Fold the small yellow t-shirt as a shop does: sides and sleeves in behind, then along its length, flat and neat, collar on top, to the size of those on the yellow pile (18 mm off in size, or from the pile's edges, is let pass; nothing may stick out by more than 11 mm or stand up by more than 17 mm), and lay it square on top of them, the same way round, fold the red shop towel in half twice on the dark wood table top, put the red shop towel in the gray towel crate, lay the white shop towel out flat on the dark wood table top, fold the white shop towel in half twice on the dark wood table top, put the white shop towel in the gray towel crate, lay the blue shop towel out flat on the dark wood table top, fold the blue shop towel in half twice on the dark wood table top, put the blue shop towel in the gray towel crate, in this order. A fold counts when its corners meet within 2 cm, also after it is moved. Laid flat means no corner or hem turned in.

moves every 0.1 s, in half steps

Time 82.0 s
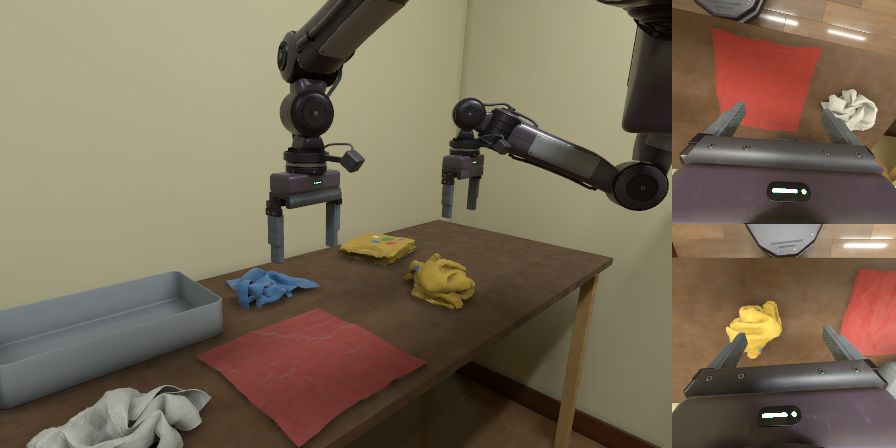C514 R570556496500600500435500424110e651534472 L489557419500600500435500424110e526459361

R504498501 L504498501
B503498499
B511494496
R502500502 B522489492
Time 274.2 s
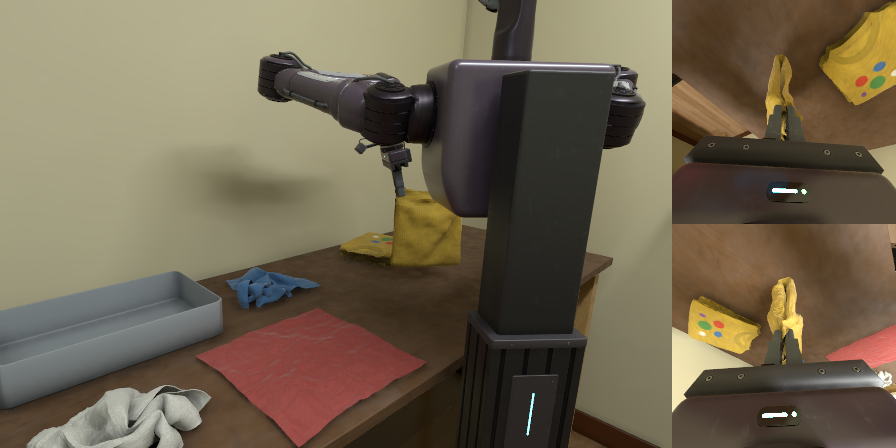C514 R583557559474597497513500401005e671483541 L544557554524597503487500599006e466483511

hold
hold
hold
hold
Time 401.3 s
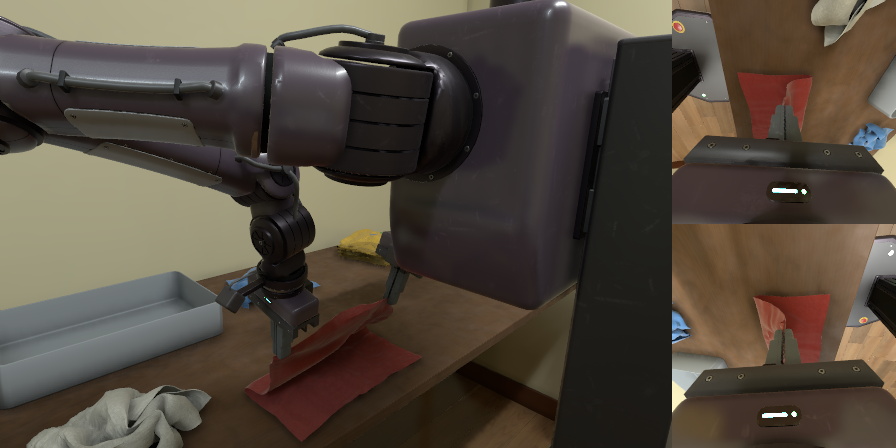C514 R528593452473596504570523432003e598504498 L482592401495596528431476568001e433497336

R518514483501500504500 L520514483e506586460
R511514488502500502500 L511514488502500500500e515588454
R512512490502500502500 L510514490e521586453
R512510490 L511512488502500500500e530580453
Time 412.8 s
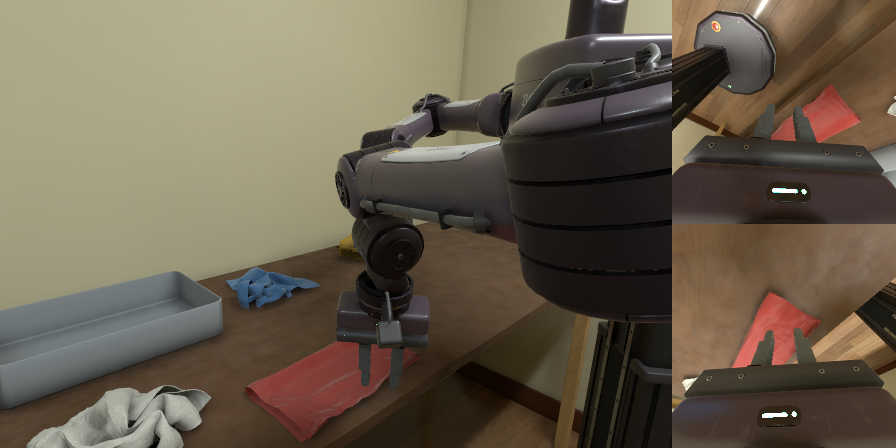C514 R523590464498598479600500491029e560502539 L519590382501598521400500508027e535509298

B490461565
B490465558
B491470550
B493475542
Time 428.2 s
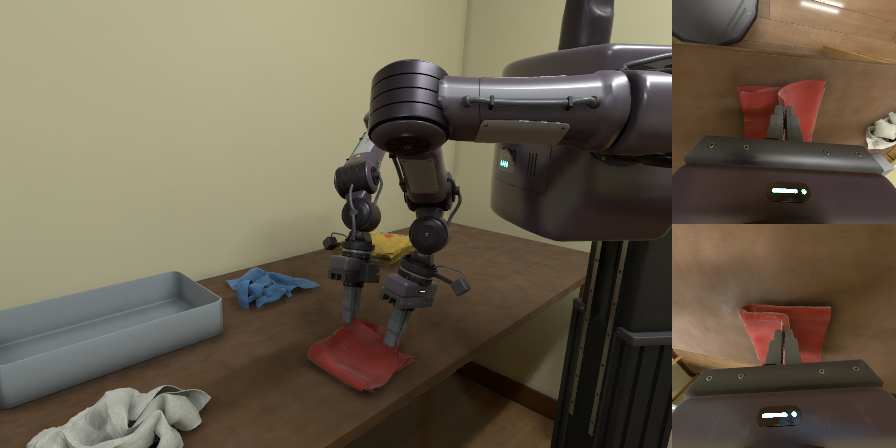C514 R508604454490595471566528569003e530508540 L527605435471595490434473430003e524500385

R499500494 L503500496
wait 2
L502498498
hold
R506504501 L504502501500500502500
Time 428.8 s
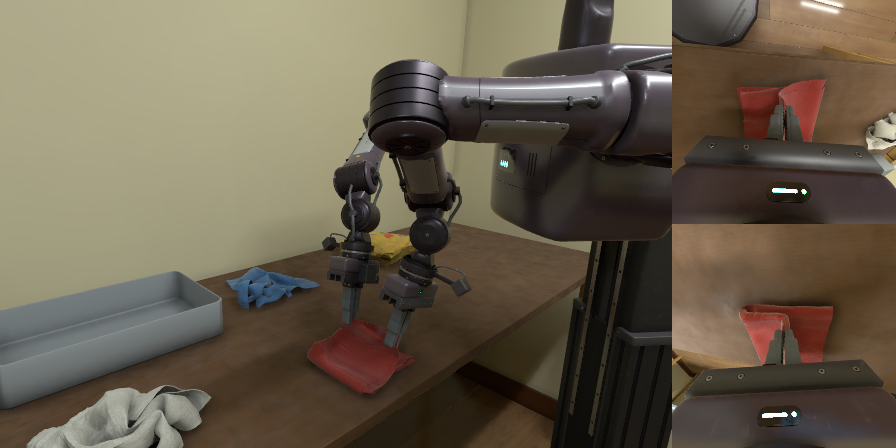C514 R507605453490595471566528569003e530508540 L527605435471595490434473430003e523500385

R509508506 L509508506
R514514511 L514516511
R517520516 L515520515
R519522516 L515520517
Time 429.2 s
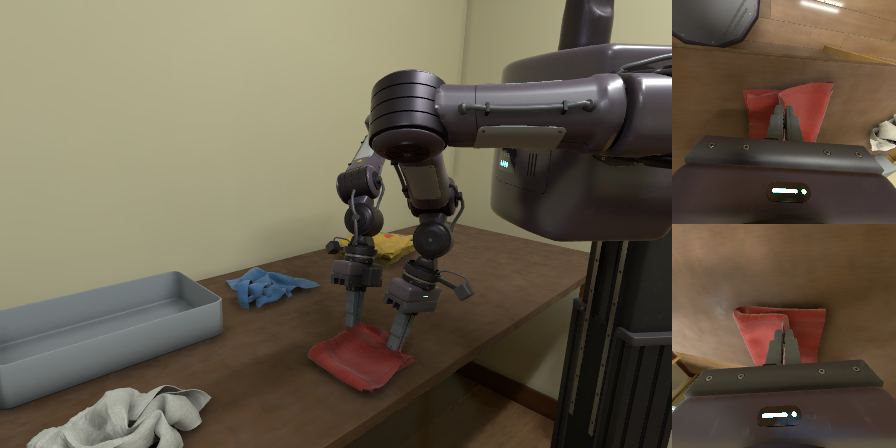C514 R510608456490595471566528569003e532510542 L529609437470595490434472430003e524503388

R517522516 L517522516
R518522514 L515522515
R518520514e509502508 L515520515
R516516511 L512516512
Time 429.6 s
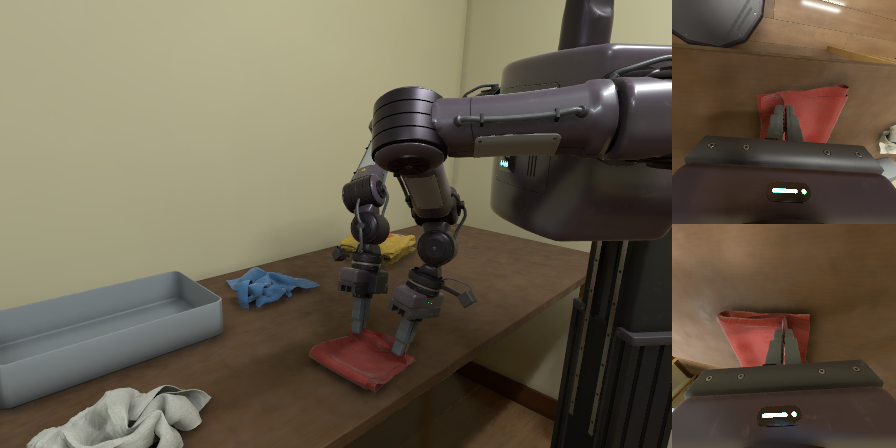C514 R513613459491595471566528569003e534511544 L532613441470595490434472430003e525507393

R511510508 L511510508e503520505
R507506503 L507506503
hold
L502500498
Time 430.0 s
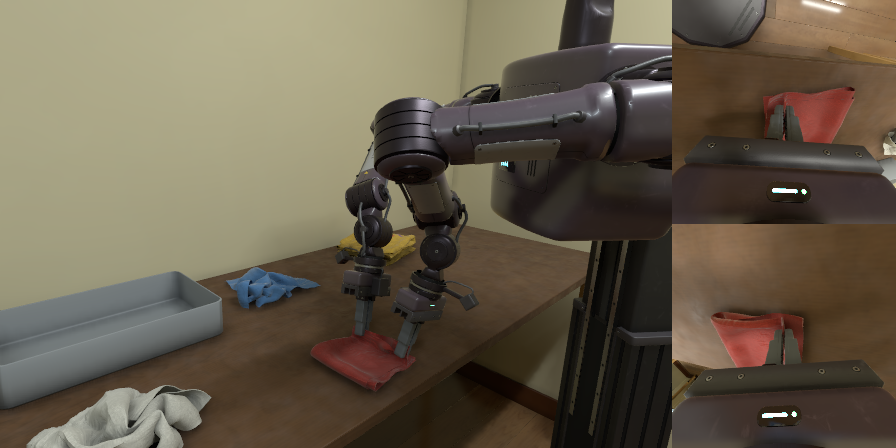C514 R515615460490595471566528569003e535511545 L533615442470595490434472430003e526510394

hold
hold
R499498496500500500510 L501498496500500500510
R497498493500500500519 L497498493500500500519
R497498493 L497498493
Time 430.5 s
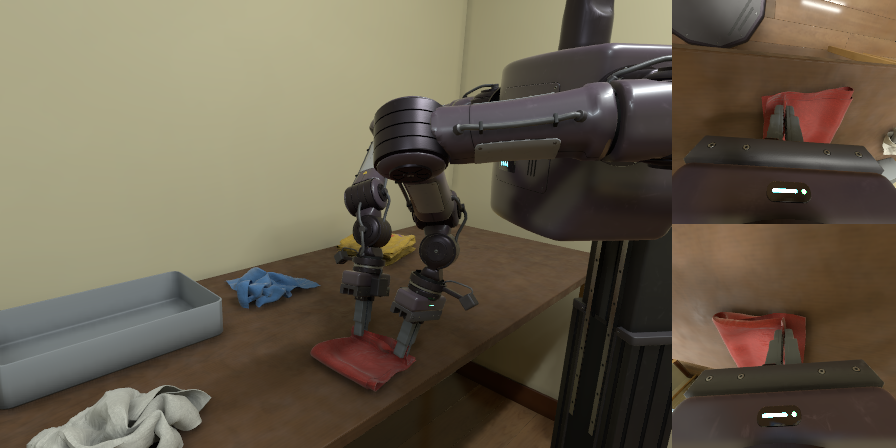C514 R514614460491595471566528569007e535511544 L533615442470595490434472430003e526509394

R497496493 L497498493
hold
R500498498
hold
hold
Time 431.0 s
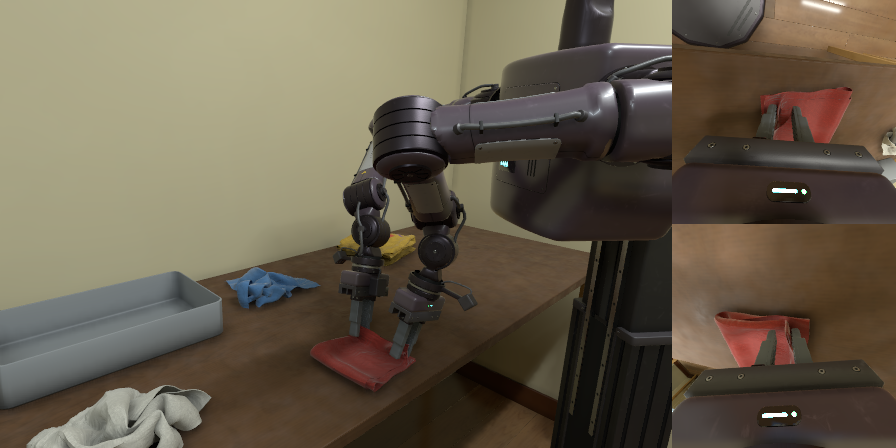C514 R513614459490595471566528569022e534511544 L532615441470595490434472430022e525509393

hold
R504494501 L504494501
R507486503 L506486503
R509478506 L507478505
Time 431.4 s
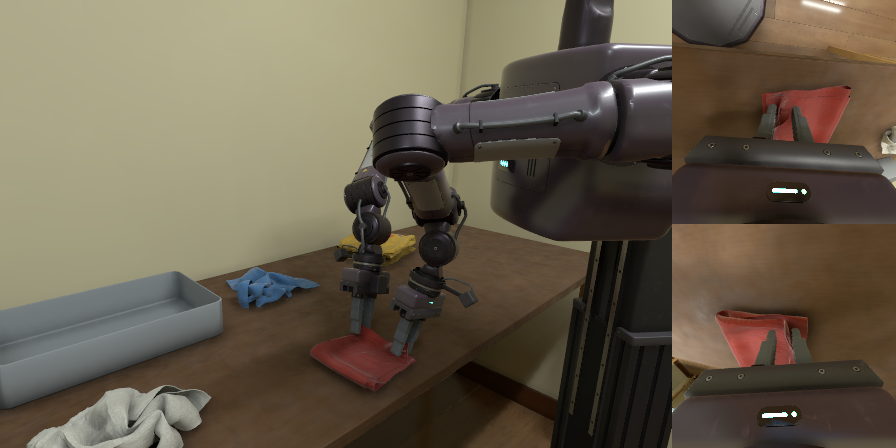C514 R514612460490595471566528569022e535511544 L533613442470595490434472430022e525509393

R509474506502500500504 L507474505500500500503
R506470503503502496500 L507470503503502496500
R502470502506506491507 L506470499508506491507
R496470499509508485500 L503472493512508488500
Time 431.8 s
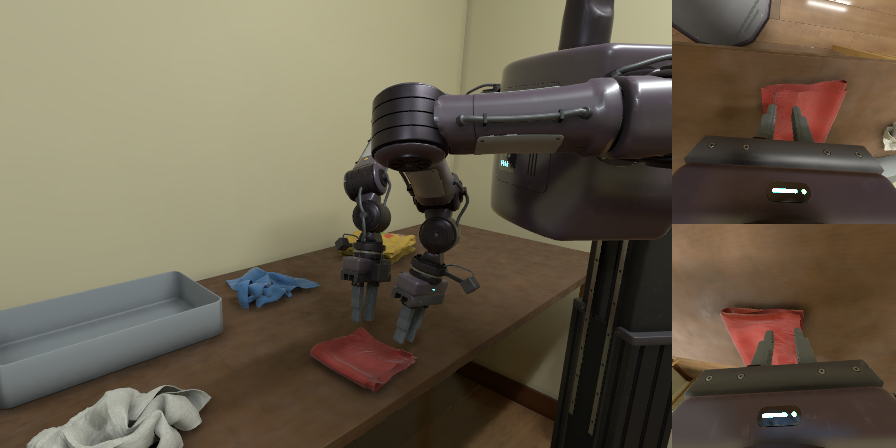C514 R515606461494596474569523568029e536508545 L534607443474596494431477431025e524505390

R493470497514510480504 L501470486517510485510
R486468497514512478500 L502468480520512483500
R482468497514512480500 L501468476517512485500
R484474497511508484500 L502474478515510487500
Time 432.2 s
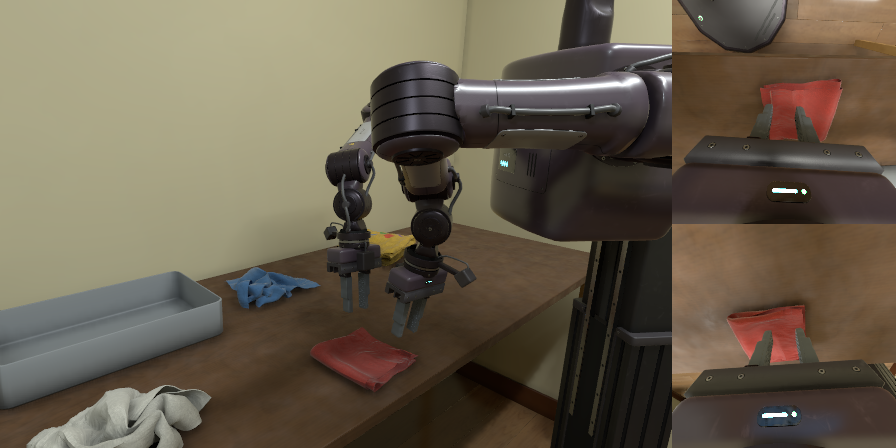C514 R511600461507598484577505563033e528505538 L533600438486599509424495436032e523501371

R488480498509506487500 L501480482510508490500
R494488499 L502488490505504495500e506490469
Re493492493 L503496496502502498503e500494490
R504500501500500500500 Le501496496
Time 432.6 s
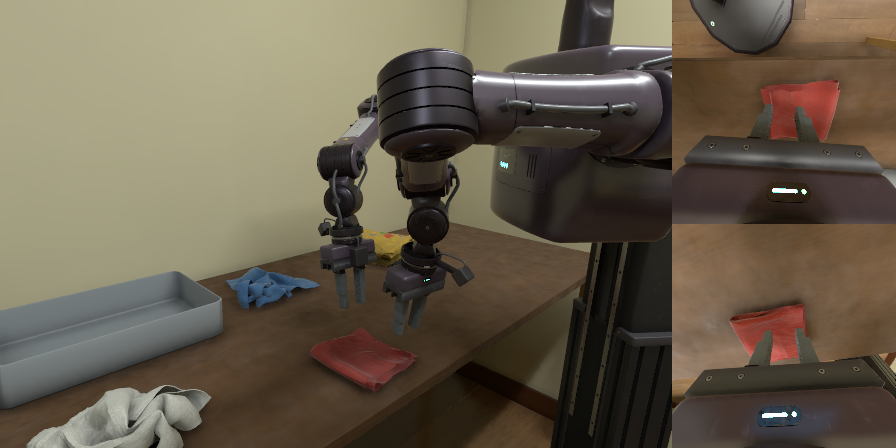C514 R510598461511598486578500562033e525503535 L533598436490599513421500438032e524499362

hold
hold
L502500498500500500503
hold
hold
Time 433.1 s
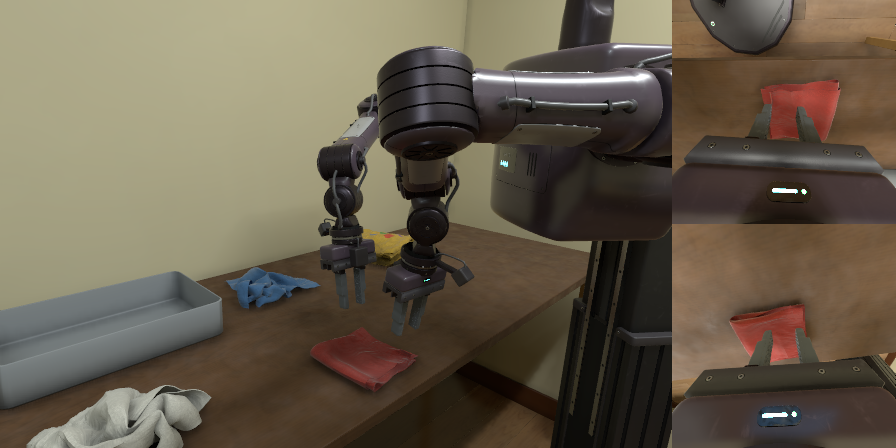C514 R510598461511598486578500562033e525503535 L533598436490599513421500438035e524499363

hold
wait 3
L505510507500496500500
L507522516498494500500
L512536521494492497500
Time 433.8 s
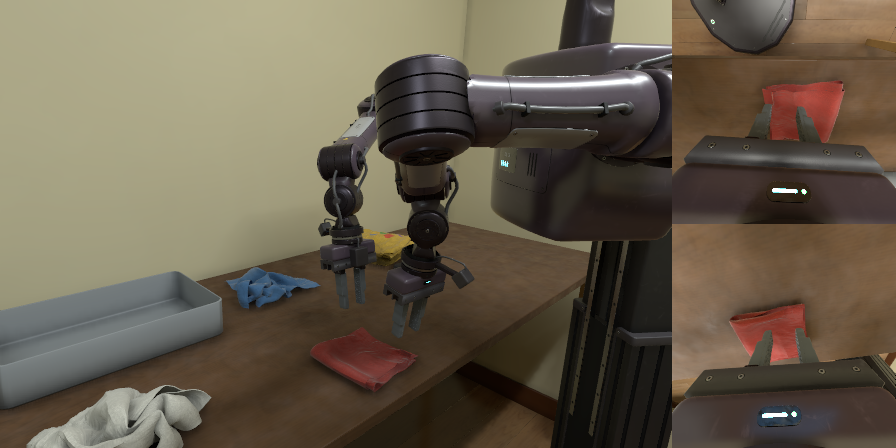C514 R510598461511598486578500562033e525503535 L534601438490599512423500436035e524501366

L513542525495490495500
L512542521495490495500
L510540512494490497500
L509538506
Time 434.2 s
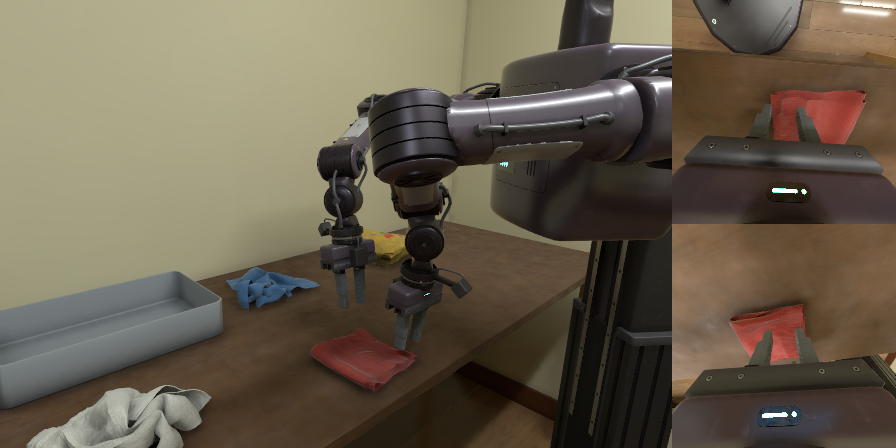C514 R510598461511598486578500562033e525503535 L536610443493600507428499431035e524509374

L506536503500498500500
L504528501
L506520501
L509512504
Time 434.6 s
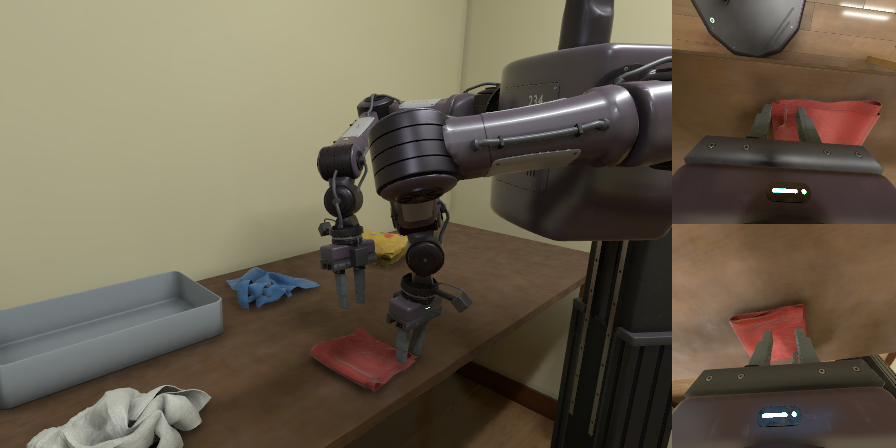C514 R510598461511598486578500562033e525503535 L537617444493600506429499430035e524513376

L511504508500500500497e500500512
L514500511500500500508
L516500513
L516500513
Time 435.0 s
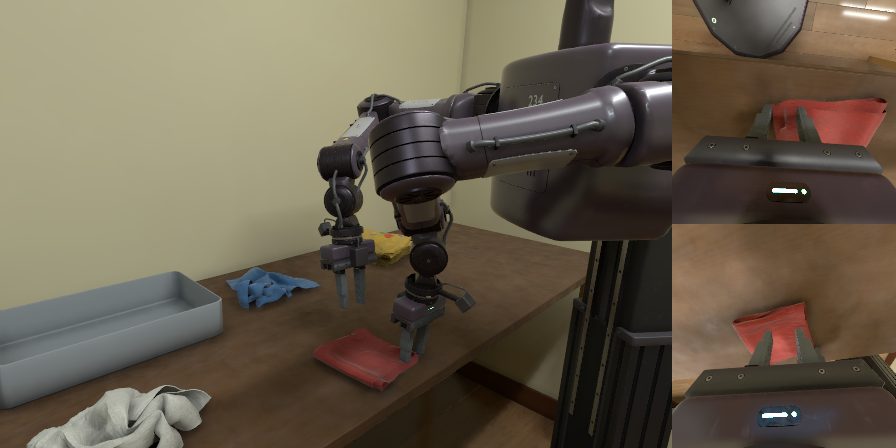C514 R510598461511598486578500562033e525503535 L539617446493600506429499430032e524514380

L516500511
L514500511
L514498511
L511492508
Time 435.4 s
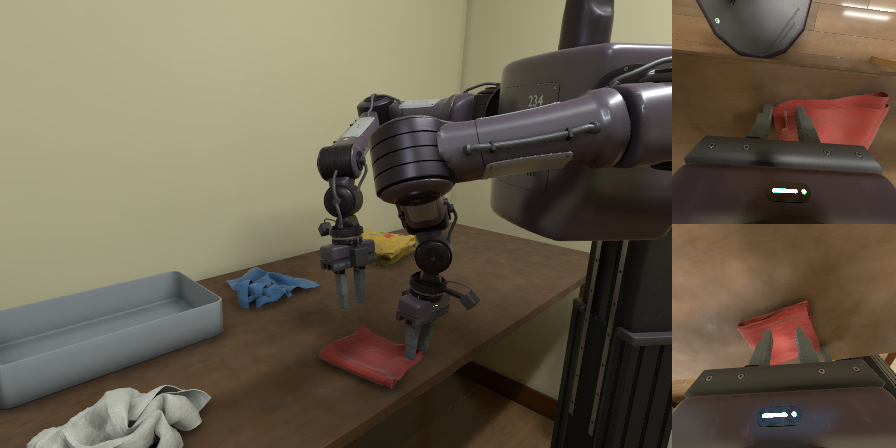C514 R510598461511598486578500562033e525503535 L542617449493600506429499430033e525515383

L506482503
L500474498
L497470493
L488466488
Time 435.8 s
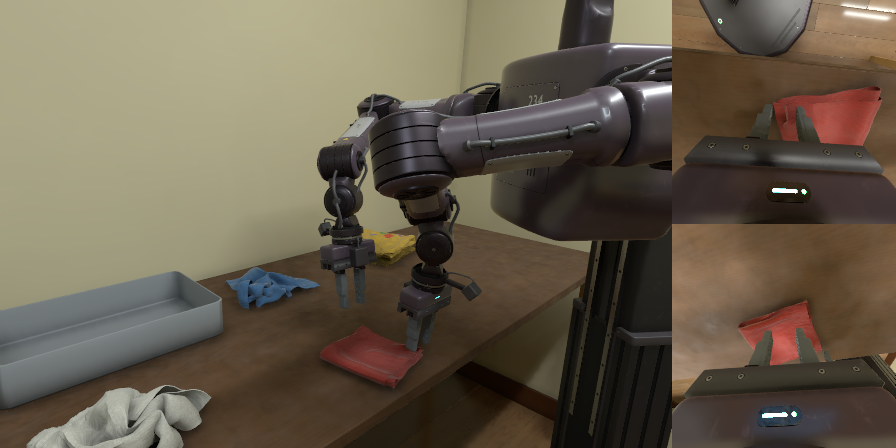C514 R510598461511598486578500562033e525503535 L542613449493600507429500430033e524512382

L479466480
L479470480e495472473
L483478482
L492488490
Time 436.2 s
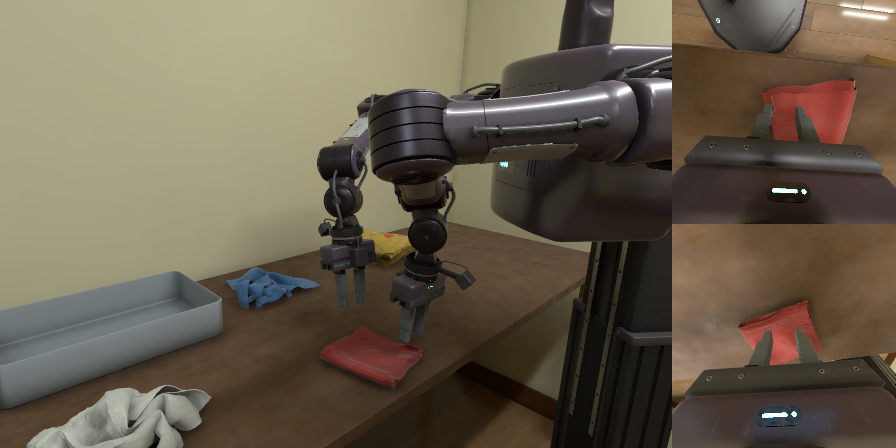C514 R510598461511598486578500562033e525503535 L538606445493600507429499430033e523507376

L499494496
hold
R502498498
hold
hold
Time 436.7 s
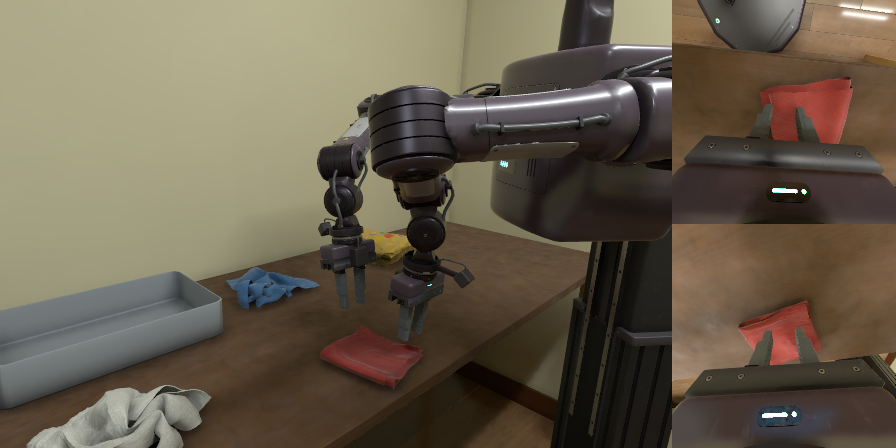C514 R510598461511598486578500562033e525503535 L537606445493600506429499430033e523507376

L504508501500494500492
L508518502498488498475
L510524502498480498500
L510528502496476497474
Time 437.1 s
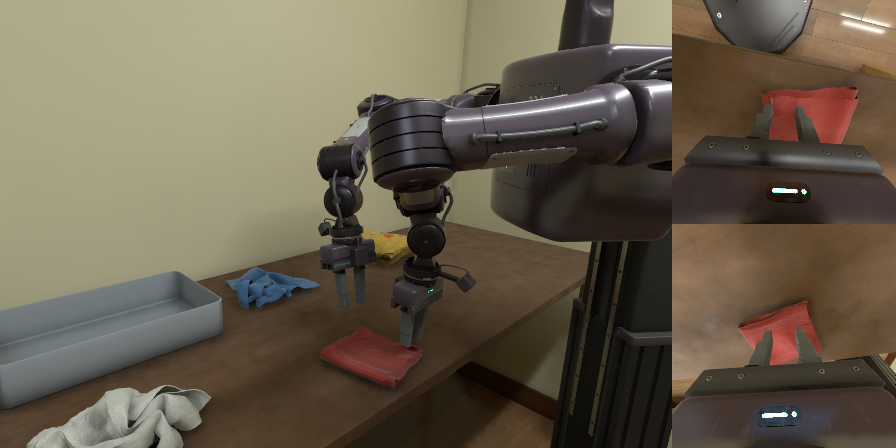C514 R510598461511598486578500562033e525503535 L538610446494600505437500422031e524510378

L508530500496482497500
L506526501
L504522501500498500500
L504520499
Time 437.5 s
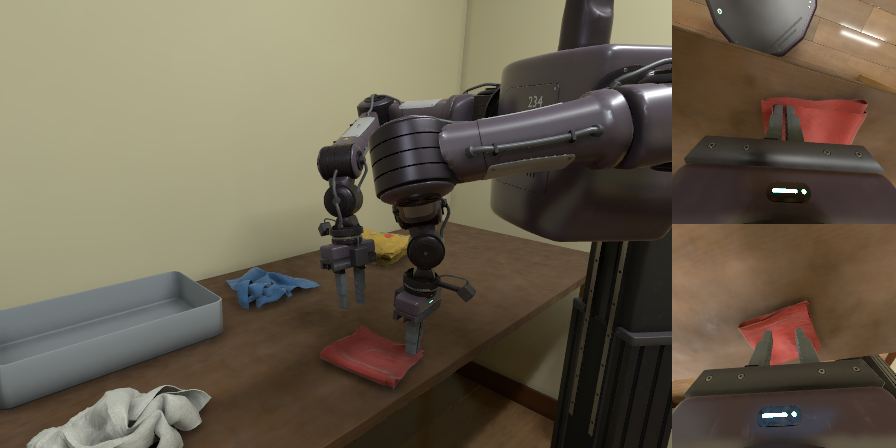C514 R510598461511598486578500562033e525503535 L539616446495600503442499419005e524515380

L502516498
L502510500502500500500
hold
hold
L502502498
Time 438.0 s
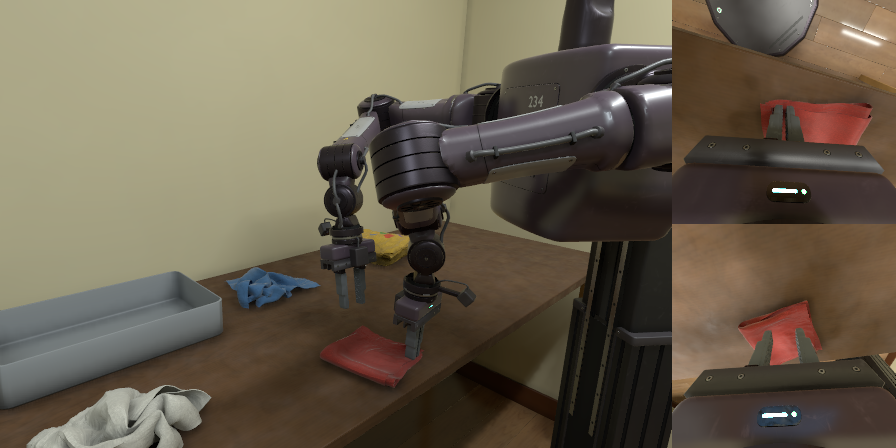C514 R510598461511598486578500562033e525503535 L539618446495600503442500419004e525516380

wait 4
L502500498
hold
hold
hold
L504500499500500500504
L504502501500500500510
L506502503
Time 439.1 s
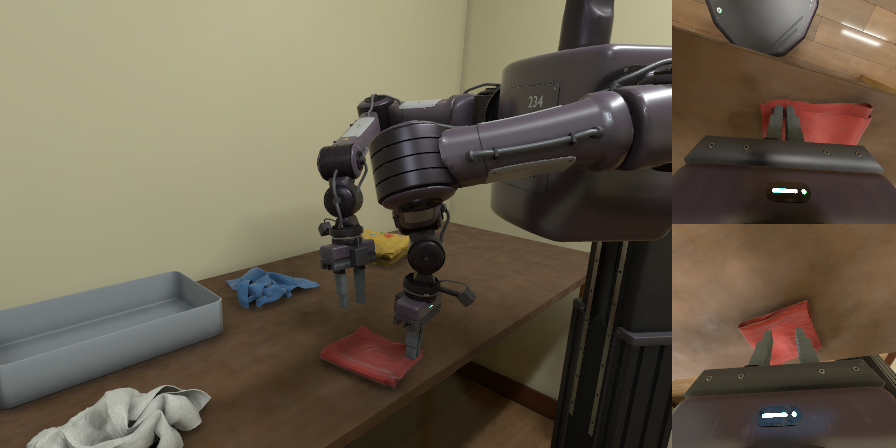C514 R510598461511598486578500562033e525503535 L539618446495600503442499419004e525516380

L507502505500500500516
L509502506
L507502505500500500510
L507502503
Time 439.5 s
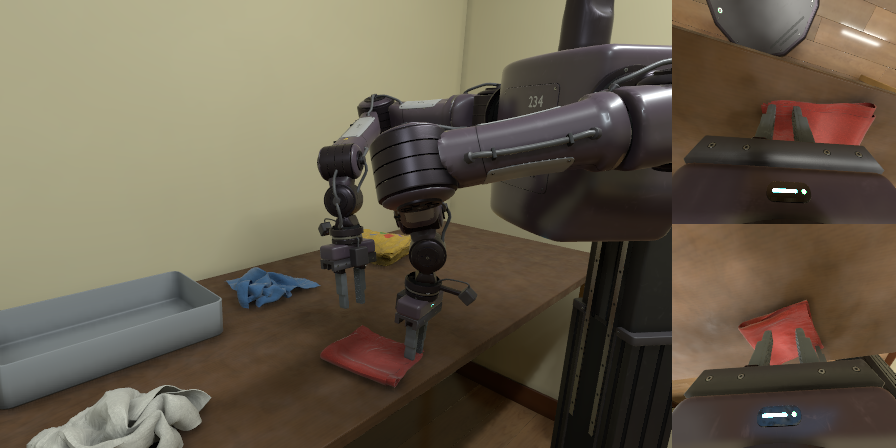C514 R510598461511598486578500562033e525503535 L540618448494600503442499419023e525517382

L506502503
hold
L504502501
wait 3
L504502501500500500505
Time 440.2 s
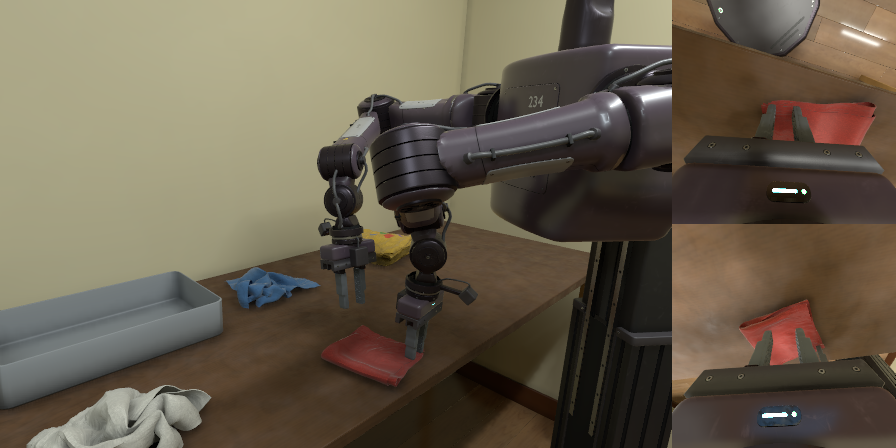C514 R510598461511598486578500562033e525503535 L540618448494600503442499419023e525517382

L506502503500500500509
L507502503
L506502503
hold
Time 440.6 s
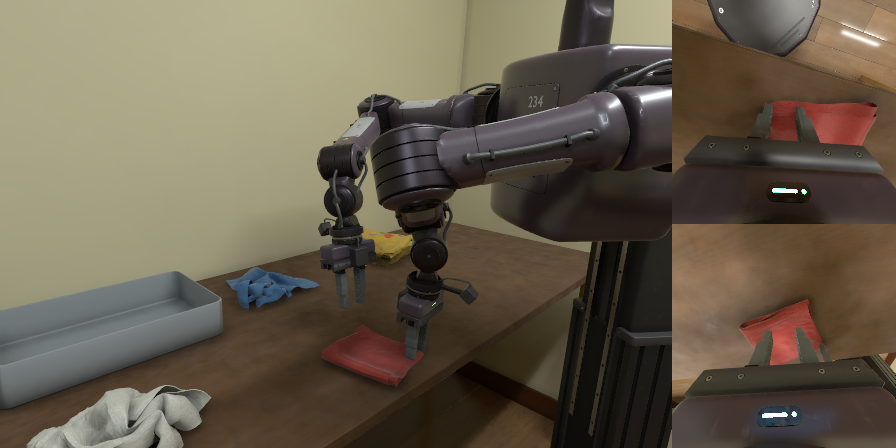C514 R510598461511598486578500562033e525503535 L541618449494600503442499419032e525517383

hold
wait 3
L504498499
L504494499
L502484500502500500500
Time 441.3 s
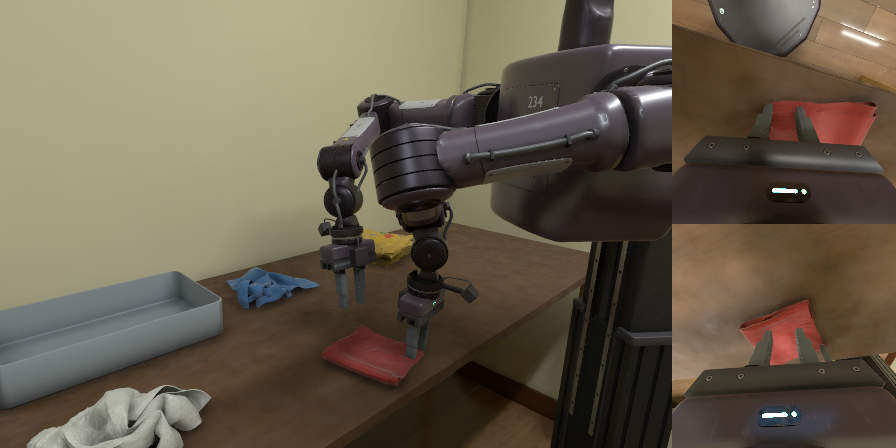C514 R510598461511598486578500562033e525503535 L541617449494600503442499419032e525517383

L500472500502500500504
L498462498504500503500
L498456498503500505506
L498460498503500505500e495470493
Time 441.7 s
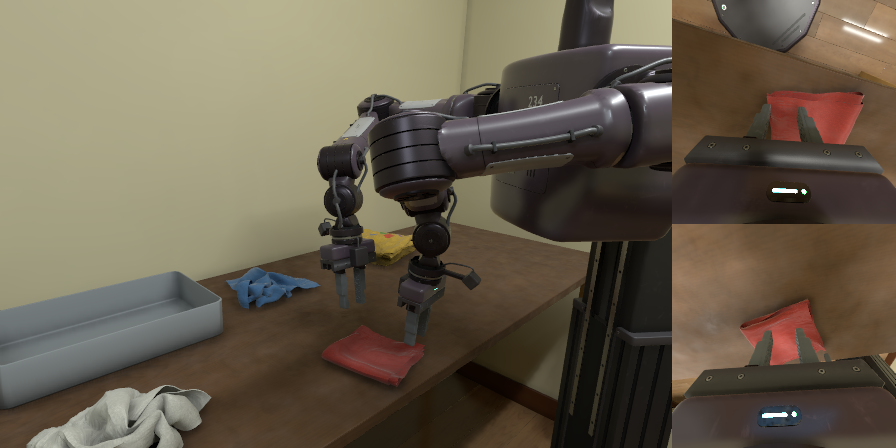C514 R510598461511598486578500562033e525503535 L541609449492600505442500419038e524513381

L498468500e497476495
L498482500
L500494498
hold
L502498498
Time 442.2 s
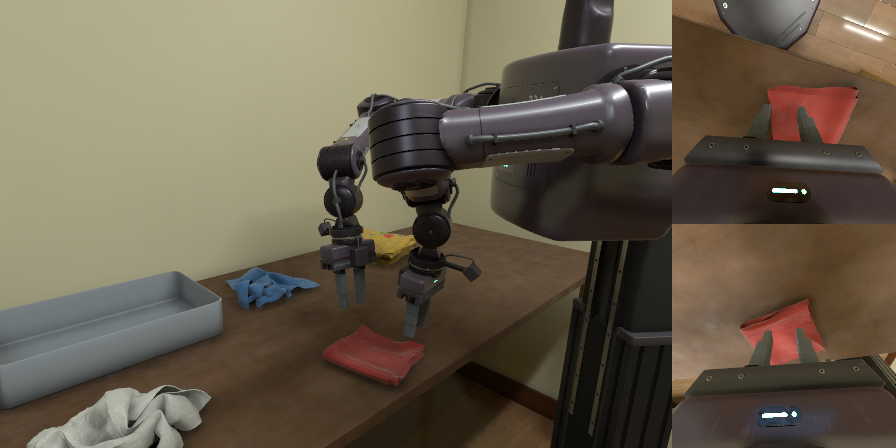C514 R510598461511598486578500562033e525503535 L540605449492599506442500418038e524510380

hold
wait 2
R511508504500494502500 L504502503500500502500
R520518510499488504497 L505504507497500504495
R531528518499480506500 L506508513495498503500
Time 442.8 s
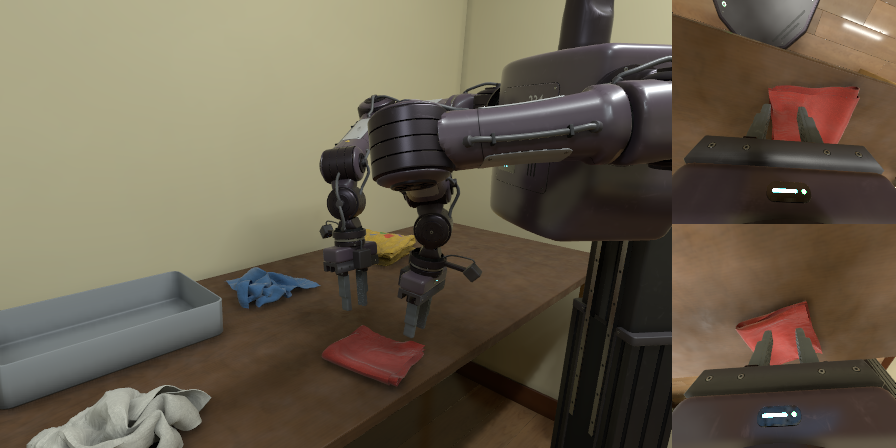C514 R512600462510599486576502565033e526503536 L540606450491599505442498418038e524510382

R537534521498476508500 L507512516495496505493
R535534519497474507500 L506514513497496506500
R528532514497474507497 L504514509497496506500
R519532508498476508500 L503514505495496505497
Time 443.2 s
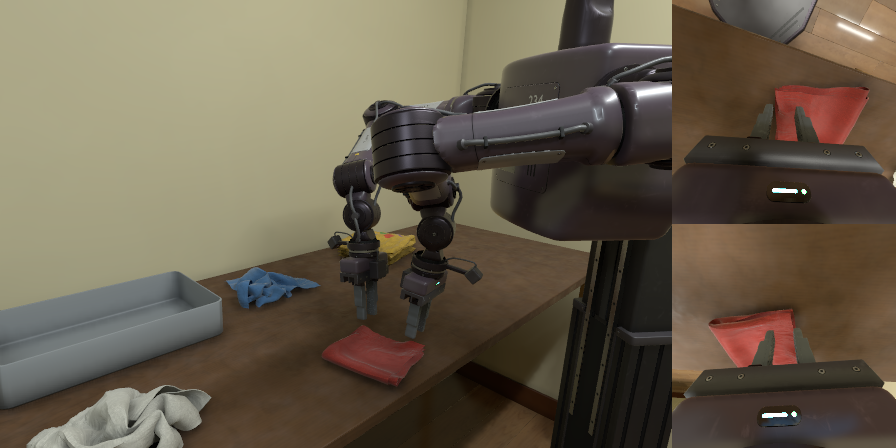C514 R518607466507599486561507579027e530506540 L541609453487599501445494417031e525512389

R509530504499482506500 L502516500
R504526501499490504500 L502518498500498502500
R502524498 L502522498500498502500
R503522496 L502522498
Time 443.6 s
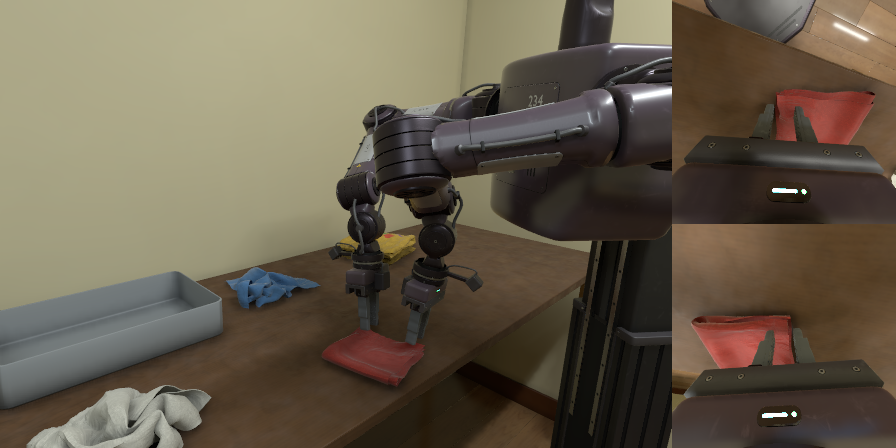C514 R519614467506599486554509584027e530509540 L541613453485599499446491416029e526515392

R502520498 L502522498
R500516500 L502520498
R502510498 L502514500e503516496
R502504498 L502506498e501512494
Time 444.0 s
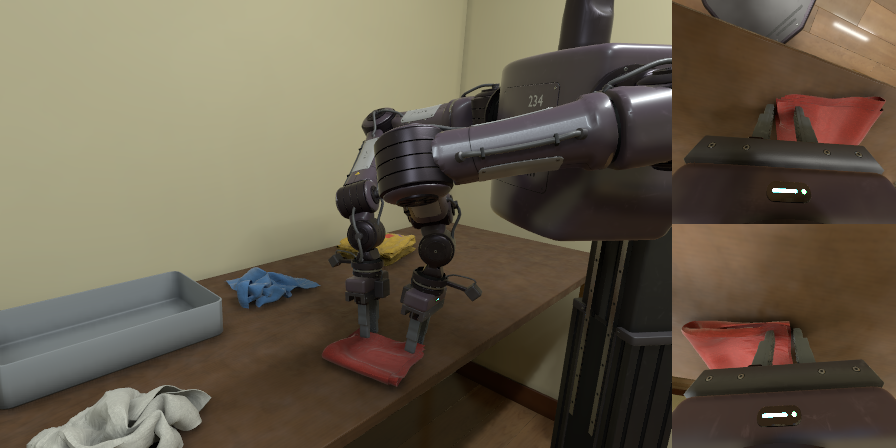C514 R519618467506599486554509584027e529511539 L541618453485599499446491416029e527518392

Le501506496
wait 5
L500502498
hold
R500502498 L502500498
hold
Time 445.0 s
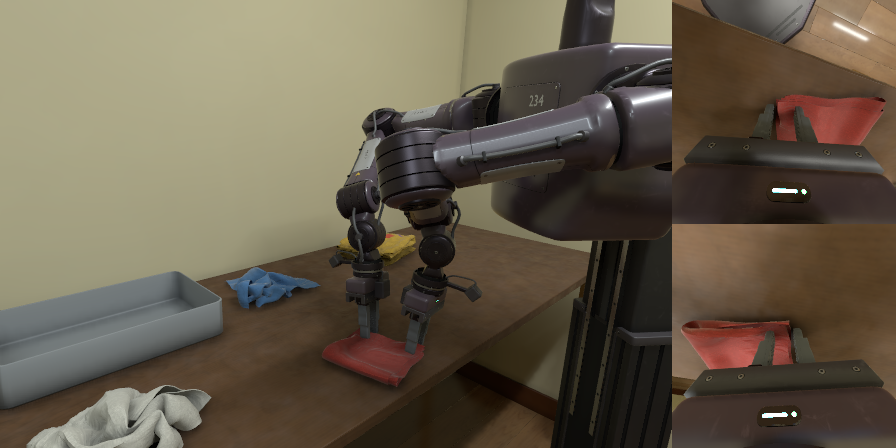C514 R519618466505599485554509584027e529511539 L541618453485599499446491416029e527519392

hold
R502502500500500500495 L500502498500500500494
hold
hold
hold
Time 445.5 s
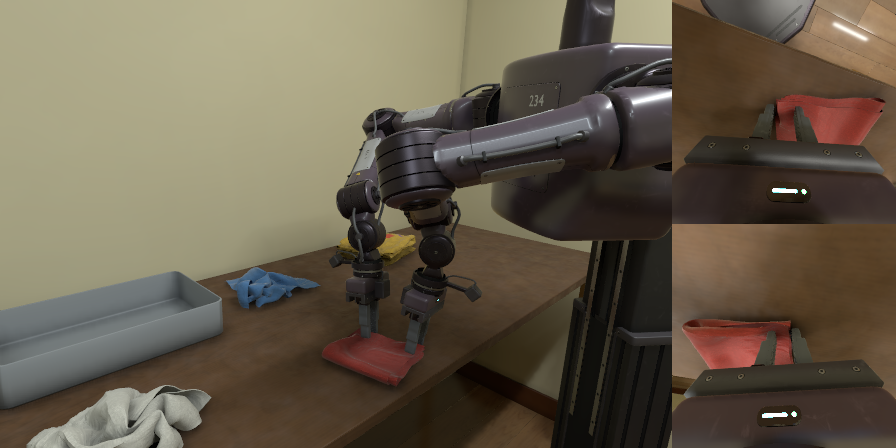C514 R519618466505599485554510584022e530511539 L541618453485599499446491416029e527519392

hold
R502502500
R502502500502500498493 L502502500502500500493
hold
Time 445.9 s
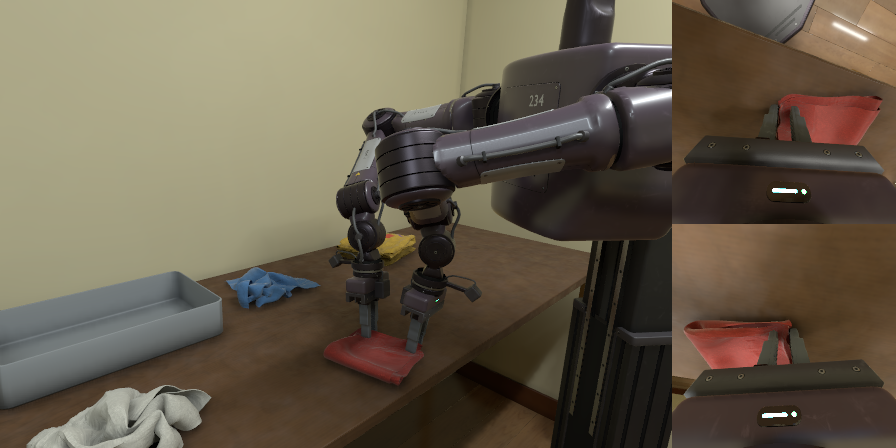C514 R519618467506599486554509584017e529511539 L541618453485599499446491416017e527519392

hold
hold
R500504498500500500494 L502502498500500498493
hold
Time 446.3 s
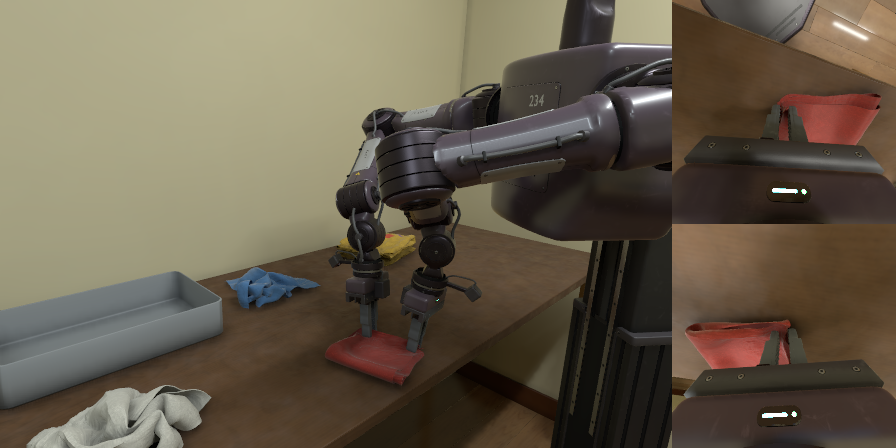C514 R519618467506599486554509584013e529511539 L541618453485599499446491416011e527518392

hold
hold
R502504500500500500494 L502504500502500500497
L502504500500500500497
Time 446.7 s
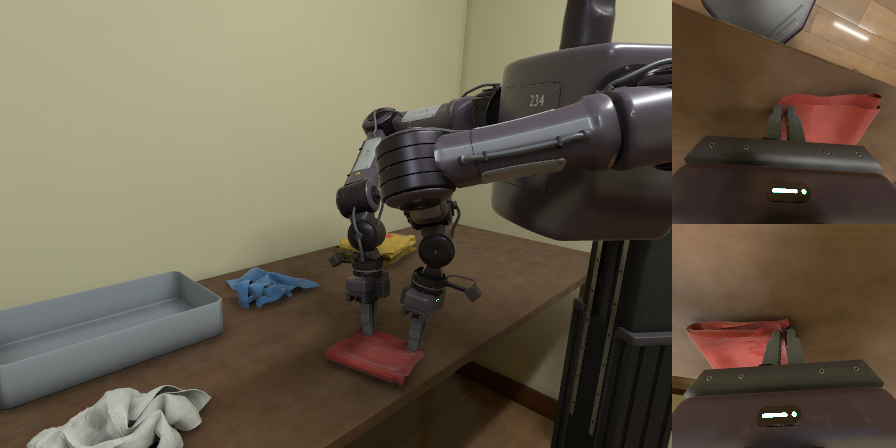C514 R520617467506599486554509584008e529511539 L541618453485599499446491416007e527518392

R500506498 L502504498500500500500
hold
hold
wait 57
R502506502500500500505 L504504503500500500503
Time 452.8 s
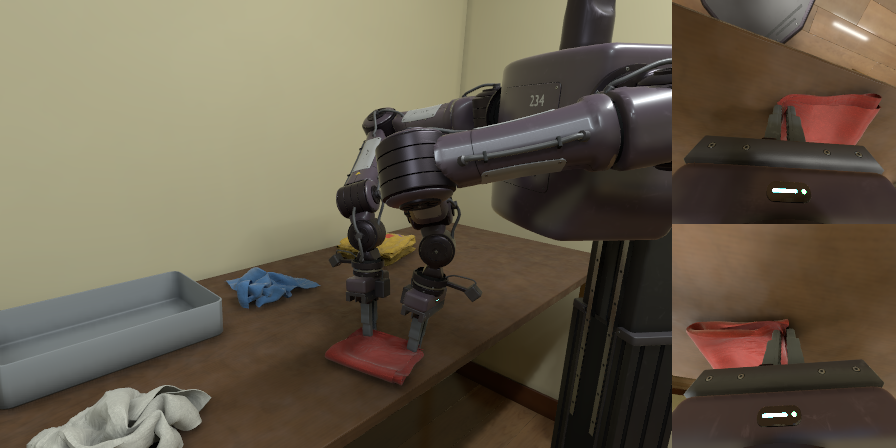C514 R520617467506599486554509584008e529511539 L541618453485599499446491416007e527519392

R503506505500500500512 L505504505500500500513
R505506507 L507502505
R507506507502502500522 L507502507502500498523
R508506510 L509502508
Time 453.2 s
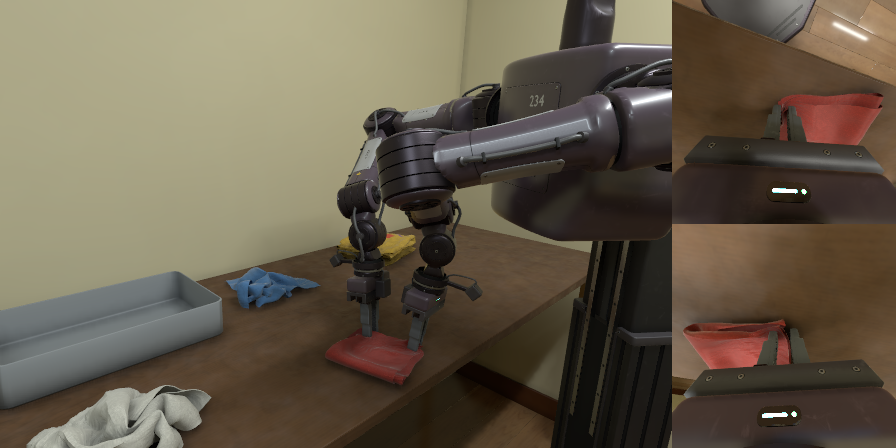C514 R520618468505599486554509584025e530511540 L542618454485599499446491416016e527519393

R507502505 L507500505
hold
hold
R504502501500500498500
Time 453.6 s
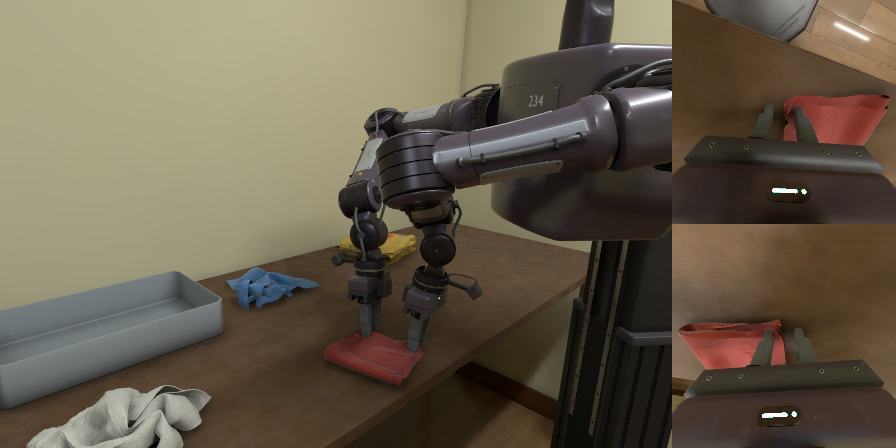C514 R520618468505599486554509584030e531511541 L542618455485599499446491416030e527519394

hold
hold
R504494501 L502494498
R504486501 L502484498
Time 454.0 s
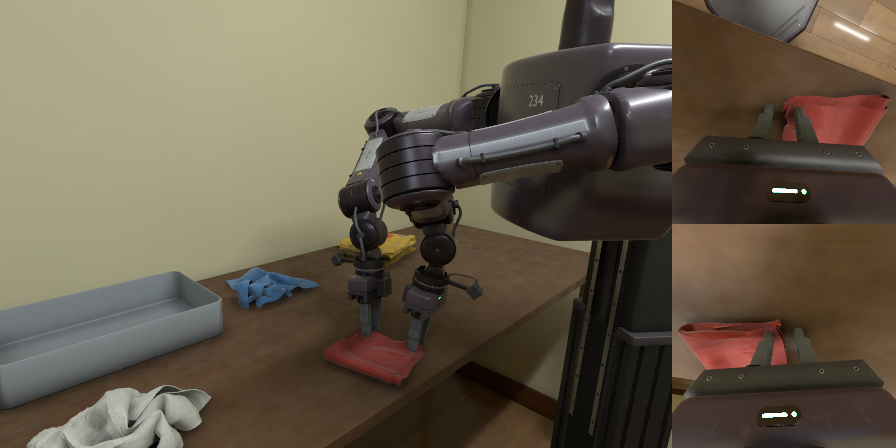C514 R521617469506599486554509584030e531511541 L542617455485599499446491416030e527519394

R502474498 L502474498
R502466498500502500503 L500468498500502500503
R501462496502512498500 L499464494502512500500
R497462495503524494506 L498462487506524499506
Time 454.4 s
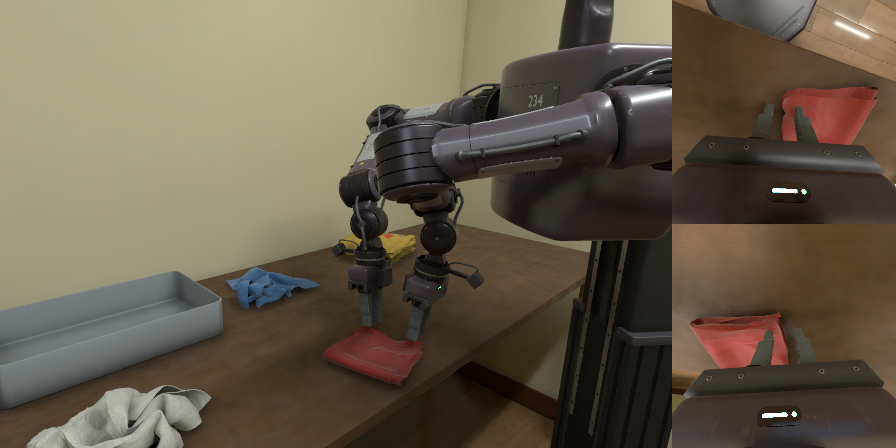C514 R520611469505599486557509581030e532508542 L542611455485599500443492418033e526516392

R493462493502530492500 L494462478509530498500
R486462489502530492508 L490462468509532498503
R480460488503532493500 L488460457509532498500e491460421
R478462488503532493500 L487462451508530500500
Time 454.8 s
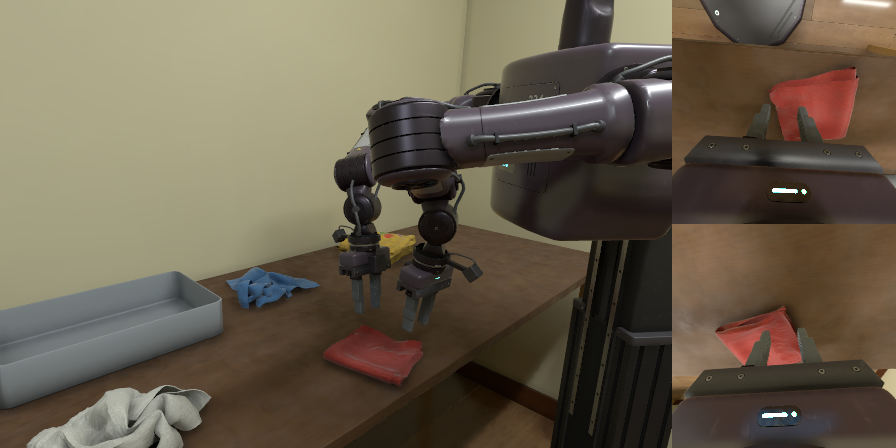C514 R517603467508599486575503566039e531505542 L540602449488599510425498434039e524508377

R482468488503526494500 L488468455506526499500
R487476491501518494500 L491476464504518499500
R493486495 L496488481502508498500
R498496498500502500500 L501496494
